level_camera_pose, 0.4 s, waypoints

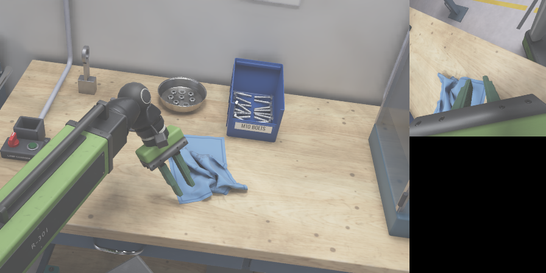R 38 928 895, 49 85 -18, -72 28 -64, 27. Camera 987, 6 65 76, 100 -10 0
R509732474549585482428528436027

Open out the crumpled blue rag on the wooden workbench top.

R509741473516599494440505420027
